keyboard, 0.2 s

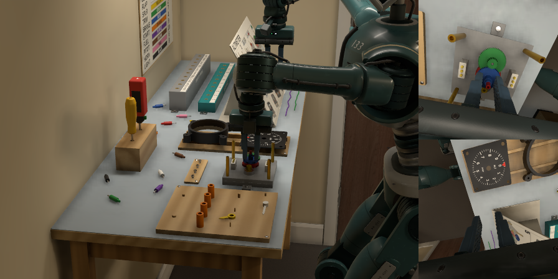R 190 594 2005, 1 100 1, -99 1 17, 24. L 108 756 1725, 1 100 0, 99 -1 -17, 20. Base. Camera 809, 0 38 92, 100 1 0

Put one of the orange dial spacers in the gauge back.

L> a1 r20 s2 z9
